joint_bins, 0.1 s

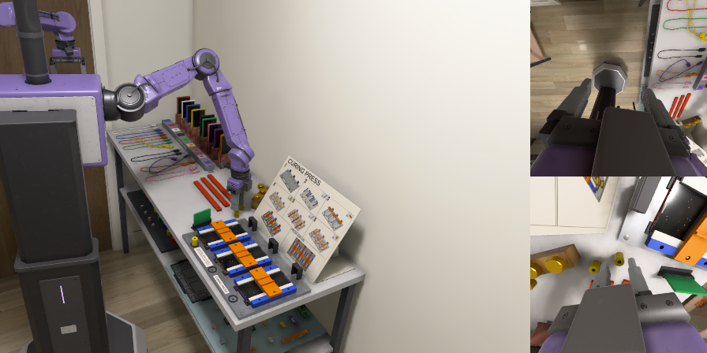R joints 135 56 -76 110 88 -39 -8, 15 -609 44, 0 0 -100, -68 73 0, 34. L joints 142 -13 38 68 12 -90 67, 515 -46 374, 0 0 -100, 0 -100 0, 94. Torso joints 830. Base. Camera -1299 -196 923, 82 -32 -48, -32 -94 9

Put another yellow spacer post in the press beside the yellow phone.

127 133 131 125 128 132 125 93 128 128 128 128 128 128 128 255 128 128 128 128
